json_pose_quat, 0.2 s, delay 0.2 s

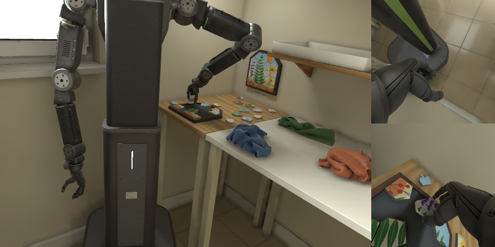R 310 -330 854, -1 0 -100, 92 40 -1, 31, tips 13 11 104, 13 70 105, 5 38 53, -8 35 48, -18 35 43. L -64 266 530, -8 60 -80, 6 80 60, 40, tips 13 -13 104, 18 -66 105, 3 -66 106, -10 -66 102, -23 -68 92. Base. Camera -1234 24 1335, 91 -19 -37, -18 -98 8
{"right": {"position": [0.310, -0.330, 0.854], "rotation": [0.003, -0.550, -0.835, 0.004], "gripper": 0.031, "thumb": [0.013, 0.011, 0.104], "index": [0.013, 0.070, 0.105], "middle": [0.005, 0.038, 0.053], "ring": [-0.008, 0.035, 0.048], "little": [-0.018, 0.035, 0.043]}, "left": {"position": [-0.064, 0.266, 0.530], "rotation": [0.049, -0.016, -0.947, -0.316], "gripper": 0.040, "thumb": [0.013, -0.013, 0.104], "index": [0.018, -0.066, 0.105], "middle": [0.003, -0.066, 0.106], "ring": [-0.010, -0.066, 0.102], "little": [-0.023, -0.068, 0.092]}, "base": [0.000, 0.000, 0.000]}

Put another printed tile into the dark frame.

{"right": {"position": [0.322, -0.328, 0.842], "rotation": [0.001, -0.505, -0.863, 0.001], "gripper": 0.016, "thumb": [0.013, 0.020, 0.104], "index": [0.013, 0.061, 0.105]}, "left": {"little": [-0.023, -0.067, 0.092]}}
